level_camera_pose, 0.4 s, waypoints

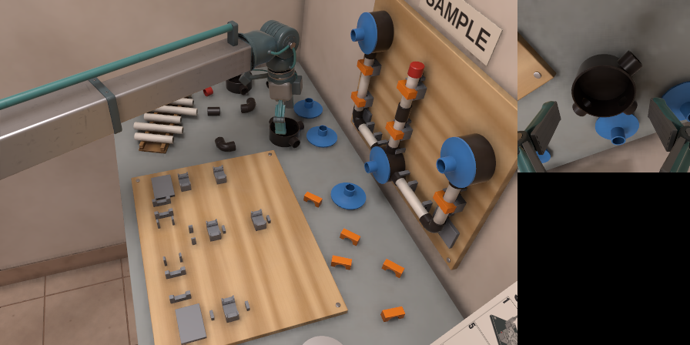R 77 751 912, 11 99 -3, 23 0 97, 96. Base. Camera 1662, 1 72 69, 100 -1 0
R519688478511599497523500597096 B500500500

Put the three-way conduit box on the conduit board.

R519696478512599497523500597096
